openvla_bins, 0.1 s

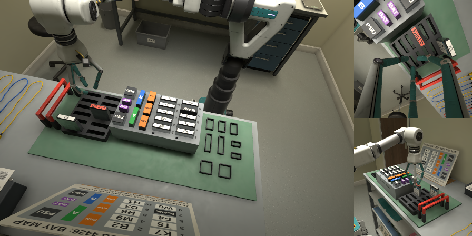R -338 -117 708, -8 55 83, -96 19 -22, 29, tips 0 -21 199, 18 10 199, -18 10 199. Base. Camera 1538, 10 -55 -83

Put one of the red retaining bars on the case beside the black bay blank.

109 126 127 127 138 143 42 128 128 128 128 128 128 128 128 128 128 128 128
